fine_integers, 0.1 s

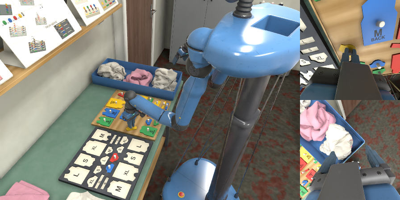R 517 -308 227, 41 -9 -91, -21 -98 0, 94. L 442 281 34, 0 0 -100, -4 -100 0, 11. Base. Camera -355 1058 1105, 51 -60 -62, -75 -66 2
51685,-30844,22724,30086,-3156,6677,9400,44240,28095,3402,31401,-686,3,1103,0,0,0

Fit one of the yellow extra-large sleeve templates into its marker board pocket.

51715,-30825,22724,30084,-3155,6672,9400,44157,28089,4272,31399,-693,2,4,6,0,0
